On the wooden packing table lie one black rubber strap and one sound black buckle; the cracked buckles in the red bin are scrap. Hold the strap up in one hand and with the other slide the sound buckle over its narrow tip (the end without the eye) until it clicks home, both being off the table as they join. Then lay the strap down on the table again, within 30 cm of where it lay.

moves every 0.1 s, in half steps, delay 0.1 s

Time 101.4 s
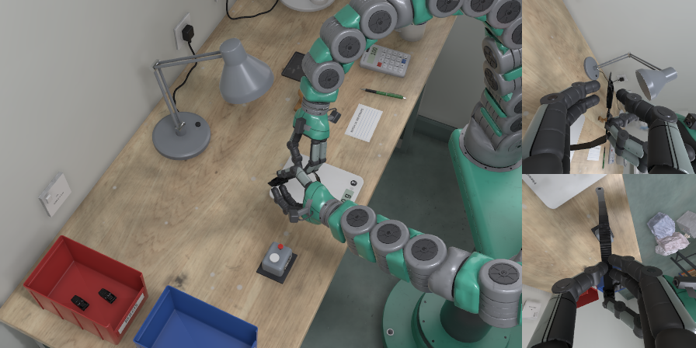C556 R519810467484591460566480427000t500490645i512507647m488508647e585724516 L507807456435530570507411545016t500515642i512483644m488482644e599767370

Lt500507503i500496502m500496502
Li500499501m500499501
Lt500497501i500503501m500504501
Li500504500
Lt500496500i500504500m500505500
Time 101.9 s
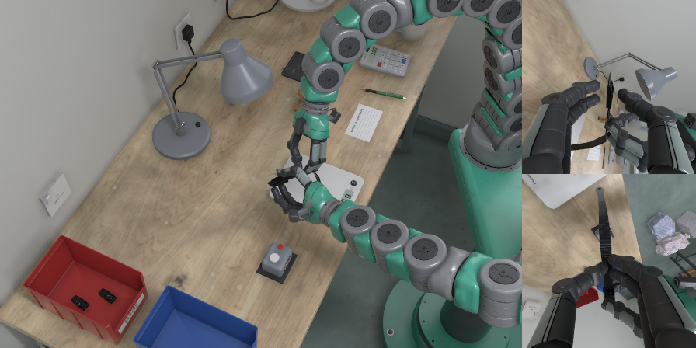C556 R519810467484591460566480427000t500490645i512507647m488508647e585724516 L507807456435530570507411545023t500520645i512480647m488480647e599767370

Lt500495500i500505500m500506500
Lt500495500i500505500m500506500
Lt500495500i500505500m500506500
Lt500495500i500505500m500506500
Lt500495500i500505500m500506500
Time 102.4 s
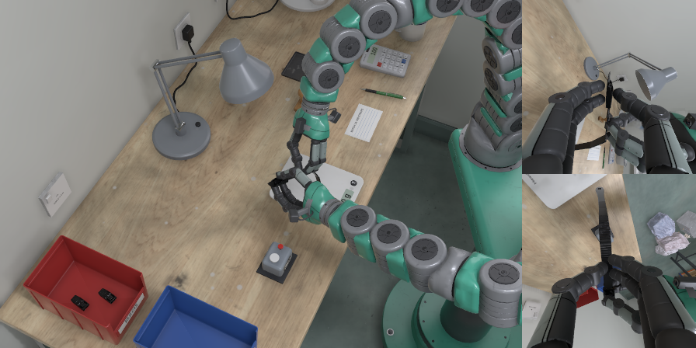C556 R519810467484591461566480427000t500490645i512507647m488508647e585724516 L507807456435530570507411545009t500514646i512487646m488488647e599767370

Lt500500499i500505500m500506500
Lt500498499i500501500m500502499
Lt500485494i500509496m500511495
Lt500473486i500517491m500519490
Lt500467478i500524486m500526485
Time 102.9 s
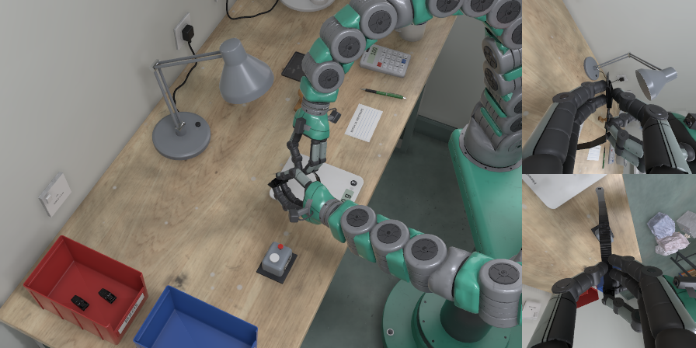C556 R519810467484591461566480427000t500490645i512507647m488508647e585724516 L507807456435530570507411545003t500511645i512490647m488491647e599767370

Lt500468479
Li500525487m500527485
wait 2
L505504504
L510506508
L514506509
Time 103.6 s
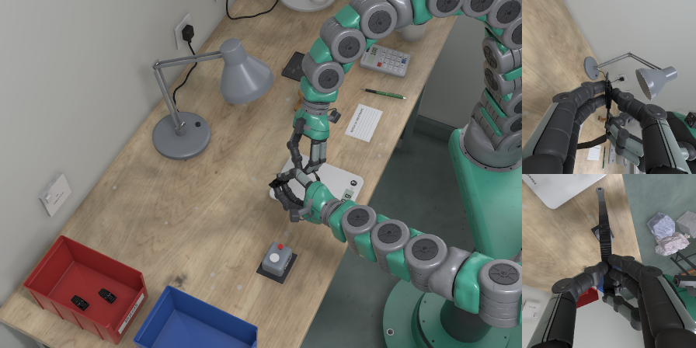C556 R519810467484591461566480427000t500490645i512507647m488508647e585724516 L507808456435530570507411545002t500510645i512491646m488492647e599767370

L514506509
L511506511
L512504509
L512504509
L512506509
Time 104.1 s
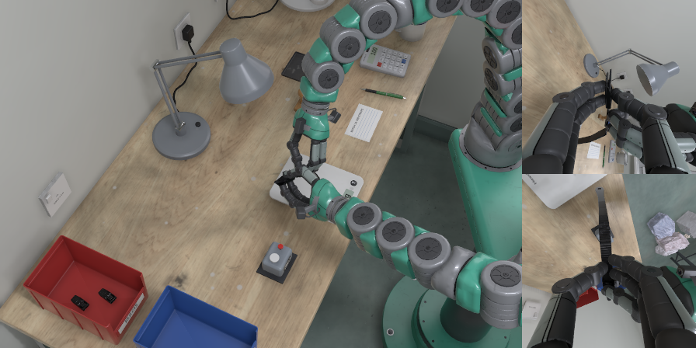C556 R519810467485591461566480427000t500490645i512507647m488508647e585725516 L511809459435530570507411545002t500510645i512491646m488492647e600768370

L510506508
L510506508
L512504509
L512504509
L511504511
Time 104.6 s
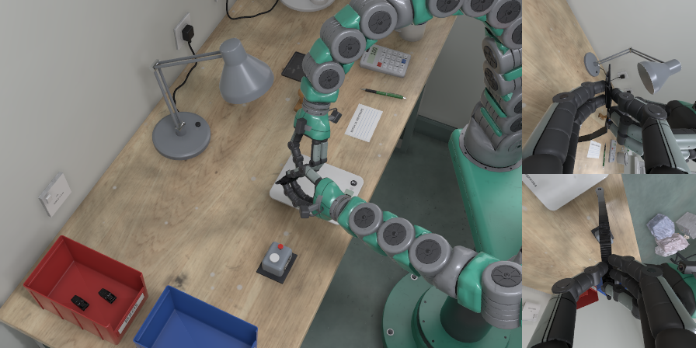C556 R519810467485591461566479428000t500490645i512507647m488508647e585725516 L512810460435530570507411545002t500510645i512491646m488492647e601769370

L511504511
hold
hold
hold
L511504511
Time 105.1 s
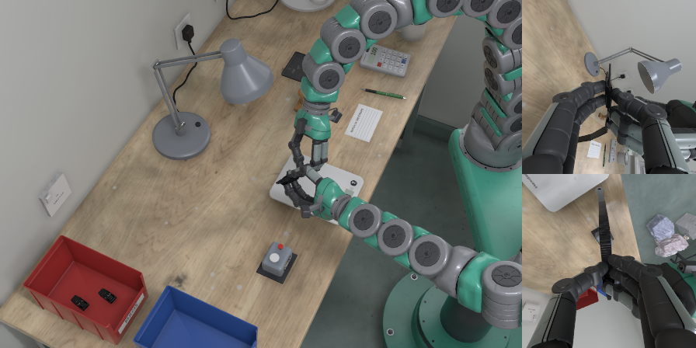C556 R520810468486591461566479428000t500490645i512507647m488508647e585725516 L513811460435530570507411545002t500510645i512490646m488492647e601769370

L513504511
hold
hold
hold
L504500506e498488506
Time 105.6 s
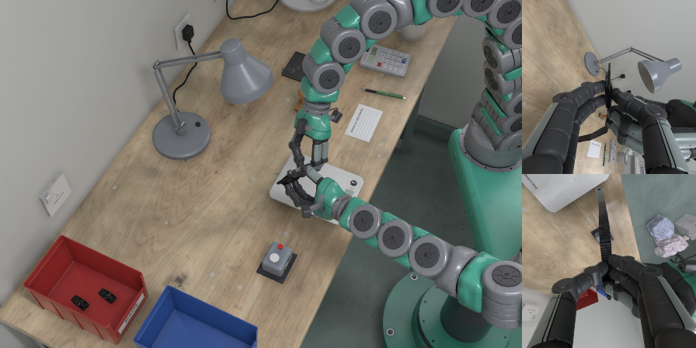C556 R520810468486591461566479428000t500490645i512507647m488508647e585725516 L513811460435530570507411545002t500510645i512490646m488492647e601769370

L499498502e495476509
L496496500e494472511
L496496499e495476509
L498498499e497482507
L498498499e498488506
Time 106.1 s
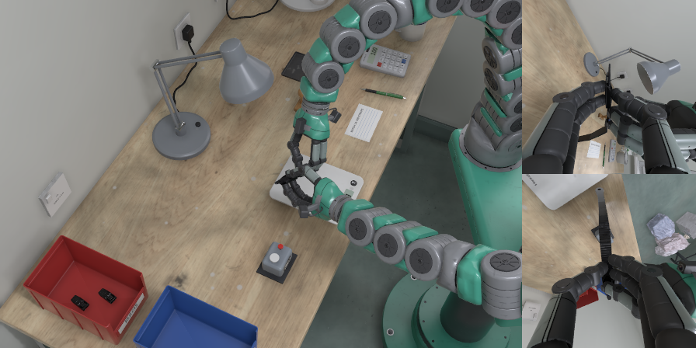C556 R519810467485591461566480428000t500490645i512507647m488508647e585724516 L512810460435530570507411545002t500510645i512491646m488492647e600763372

Le499494502
hold
hold
L499500497
L497498497
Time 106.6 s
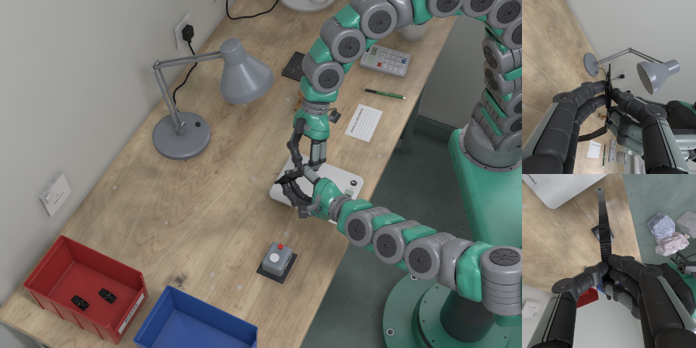C556 R519810467484591461566480427000t500490645i512507647m488508647e585724516 L512810460435530570507411545002t500510645i512491646m488491647e600761373

L497498497
L497498497
hold
hold
Lt500475486i500519490m500521489
Lt500491496i500507497m500507497
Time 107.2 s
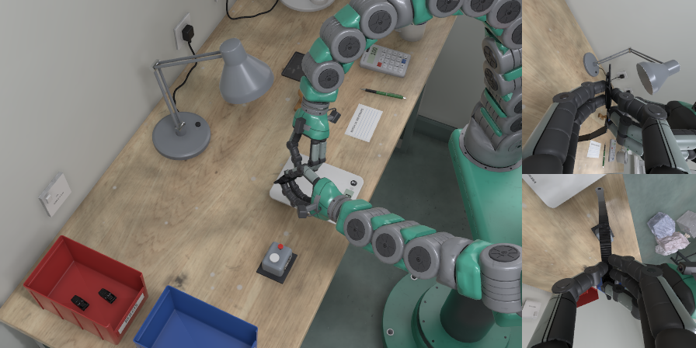C556 R518809467484590460566480427000t500490645i512507647m488508647e585724516 L511810460436530570508411545002t500510645i512491646m488491647e599760374

Lt500501500i500499500m500499500
Lt500501500i500499500m500499500
Lt500501500i500498500m500499500
Lt500502500i500498500m500499500
Lt500505499i500495499m500494499
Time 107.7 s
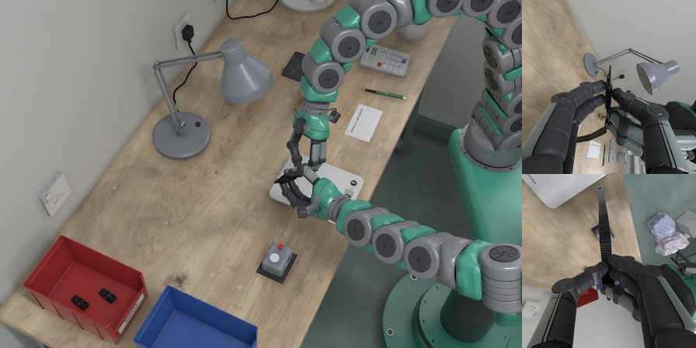C556 R519810467484590460566480427000t500490645i512507647m488508647e585724516 L511809459435530570508411545007t500513645i512488647m488489648e599760374

Lt500513500i500490500m500488499
Lt500512500i500489500m500487499
Lm500491500
Lt500503500
Li500498500
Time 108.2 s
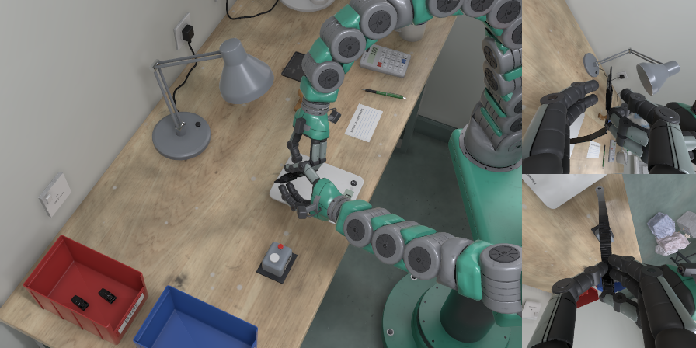C556 R519810467484591460566480427000t500490645i512507647m488508647e585724516 L511809459435530570507411545032t500526645i512477646m488476647e599760374

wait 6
L501500498
L504498495498500499500
L508496490494498498500t500503500i500497500m500497500
L514492484491496497500t500508500i500491500m500491500
L522488476485496494500t500509500i500490500m500491500
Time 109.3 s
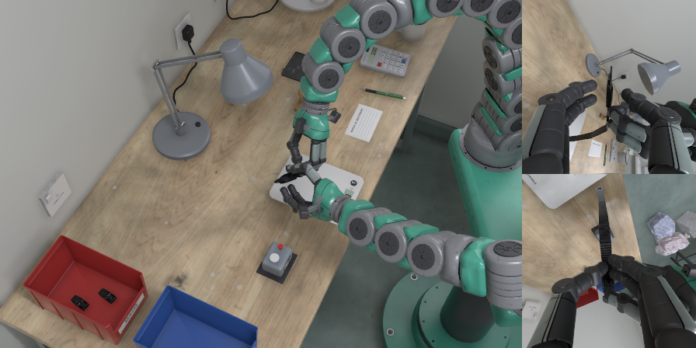C556 R519810467484591460566480427000t500490645i512507647m488508647e585724516 L512809458435532569506412547036t500527645i512474647m488474647e601758374

L528488464478494492500m500493500e545400557
R498500499 L531490450472492490500e554396573
R492504499503496503500 L530490437468490488500e556402585
R483508500507492505500 L525494426464490487500e549414591
R466516500512484509500 L523496417463488486500e540430592
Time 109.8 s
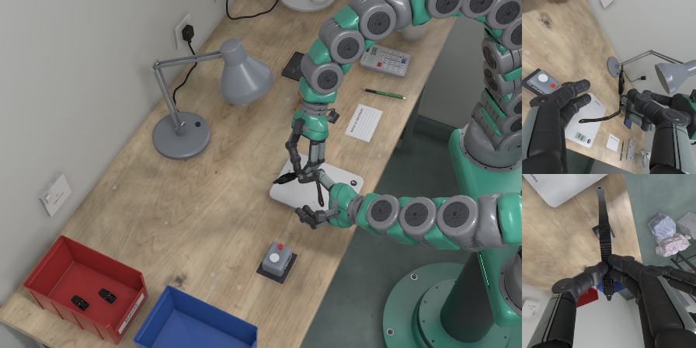C556 R517810467484591462567482428000t500490645i512507647m488508647e585725516 L520807444434553553495426567052t500535645i512466647m488466647e613734389

R448524502517476513500 L522498408459488485500e534446587
R431532502522468517500 L517500402456486486500e521462587
R416534503526462521500 L515502401456486486500
R410542501531460520500 L517504404458486487500
R409544498532458518500 L517504408460486487500
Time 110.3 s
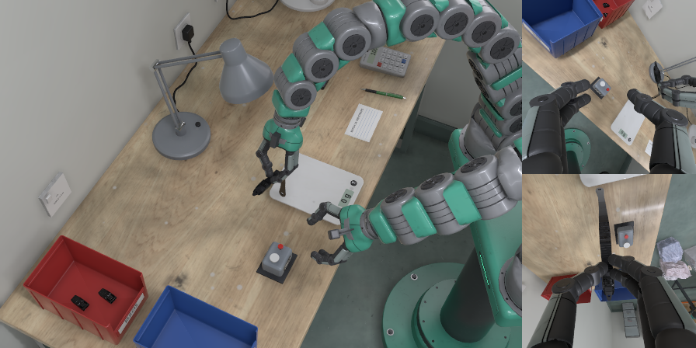C556 R500818468481595475586503449000t500490645i512507647m488508647e572731507 L525807417437575520478459588052t500535645i512466647m488466647e621721413

R417552495529460513500 L513502419466488489500
R428554488526466510500 L509500435471490491500
R444564479520474503500 L506502455479494494500
R459570474514482497500 L506502472487496495500
R474576467507492492500 L503500486493498497500
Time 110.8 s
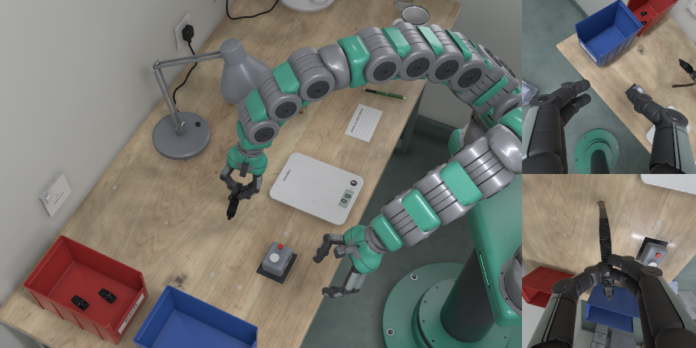C556 R481833465481598491596517480000t500490645i512507647m488508647e554747492 L528808399443582493468485594052t500535645i512466647m488466647e619722429

R485584460504496489500
R490584458502498488500
R491584456502500488500
R495584457501500485500
R492580459500500487500
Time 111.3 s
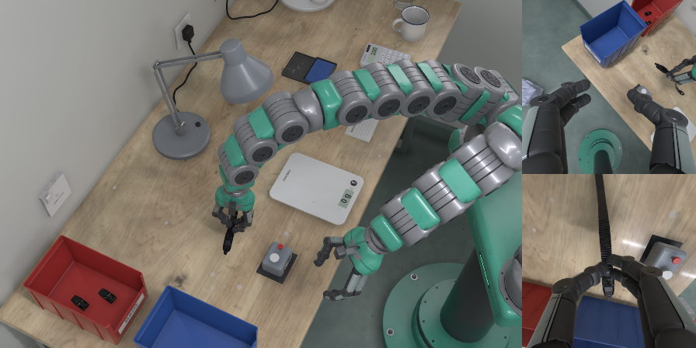C556 R477855455493600494598506484000t500490645i512507647m488508647e541767482 L529808398444582491467488594052t500535645i512466647m488466647e619723431

R494576464502500488500
R493564467501500492500
R494554476500500494500
R498540482500500496500
R497530486
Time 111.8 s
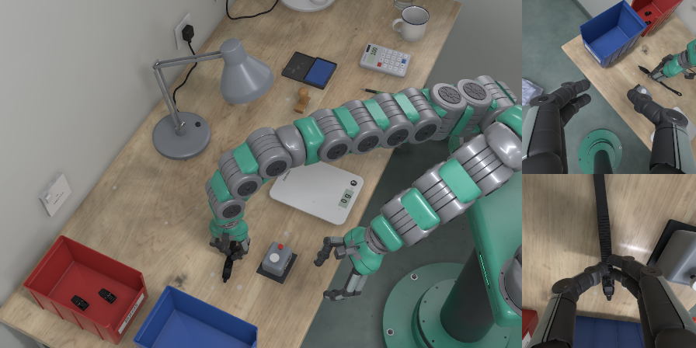C556 R476873446502600496599497484000t500490645i512507647m488508647e532788474 L529808398444582491467487594052t500535645i512466647m488466647e619723431

R496518492
R499510497
R501506498
hold
hold
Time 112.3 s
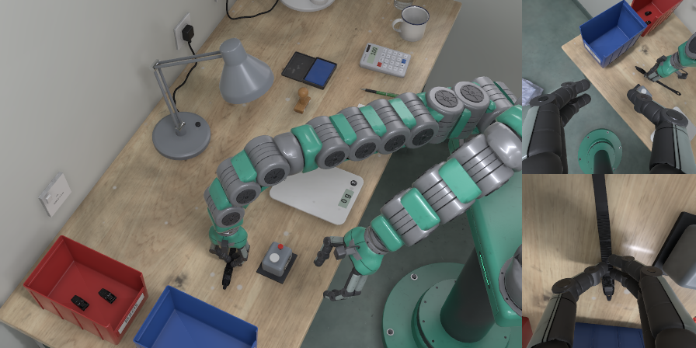C556 R476877444502600495599497484000t500490645i512507647m488508647e531793472 L529808398444582491467487594052t500535645i512466647m488466647e618723431

hold
Rt500530481i500476486m500476486
Rt500515491i500491494m500490493
Rt500494499i500509499m500508499
Rt500485500i500517500m500516500
R498500499t500482501i500518500m500518500
Rt500487501i500512501m500512501
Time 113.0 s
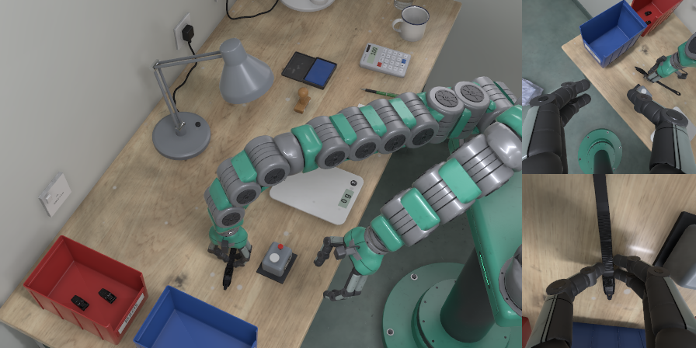C556 R476876444502600495599497484018t500482645i512517646m488517646e531793472 L529808398444582491467487594052t500535645i512466647m488466647e618723431

R500502500t500496500i500504500m500505500
hold
hold
hold
hold
Rm500499500
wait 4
R500498500
R500492500
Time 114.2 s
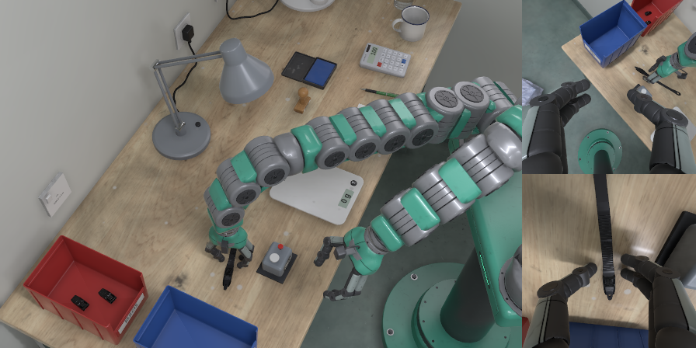C556 R476877444502600495599497484033t500474645i512525646m488524646e531793472 L529808398444582491467487594052t500535645i512466647m488466647e618723431

R500484500
R500476500
R502464501t500494500i500506500m500506500
R506452500499500502500t500489500i500511500m500512500
R513444500498500506500t500485500i500516500m500516500
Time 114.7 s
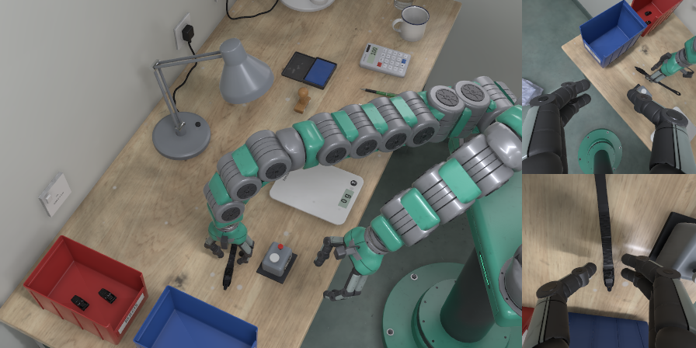C556 R476870444502600495599498484038t500472645i512527646m488527647e531791473 L529808398444582491467487594052t500535645i512466647m488466647e618723431

R521440501496500511500i500512500
R525438501494500515500
R529436502494500517500
R532436501494500517500
R535438503493502519500
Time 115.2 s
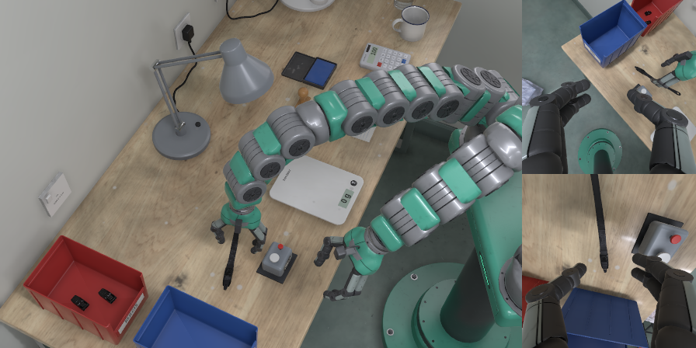C556 R482854445489599491598509484065t500459645i512541646m488541647e543768476 L528808398444582491467487594052t500535645i512466647m488466647e618723431

R540436502492502521500
R544430503492500522500
R541430505492500522500
R537438503492500521500
R529452502494500515500
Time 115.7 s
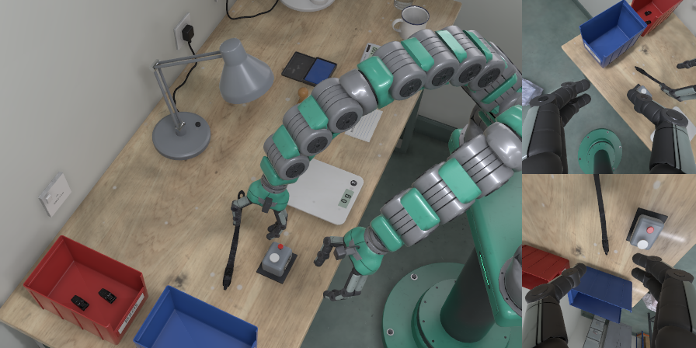C556 R492836445469594483594528481065t500459645i512541646m488541647e564746481 L529808398444582491467487594052t500535645i512466647m488466647e618723431

R521464501496500511500
R513482500
R504492500499500502500
hold
R500500500
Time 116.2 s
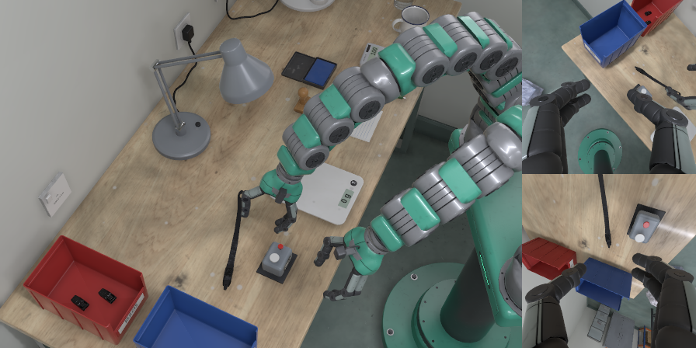C556 R496829445462591481592534480065t500459645i512541646m488541647e574739483 L529808398444582491467487594052t500535645i512466647m488466647e618723431

hold
hold
hold
hold
hold
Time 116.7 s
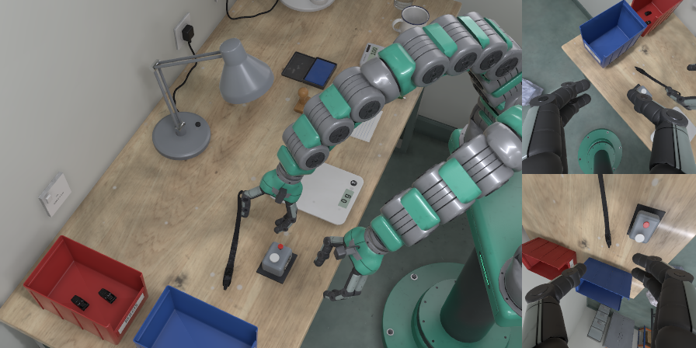C556 R496829445462591481592534480065t500459645i512541646m488541647e574739483 L529808398444582491467487594052t500535645i512466647m488466647e618723431

hold
hold
hold
hold
hold
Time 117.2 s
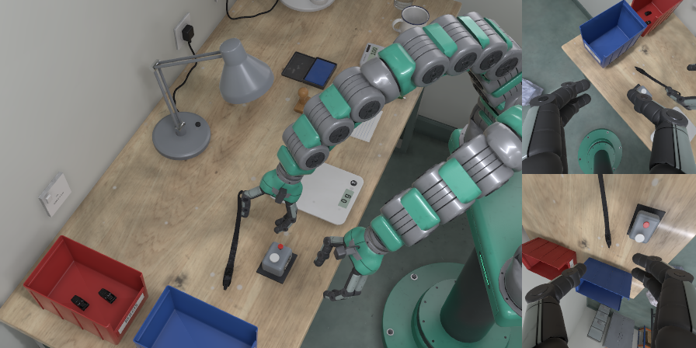C556 R496829445462591481592534480065t500459645i512541646m488541647e574739483 L529808398444582491467487594052t500535645i512466647m488466647e618723431

done
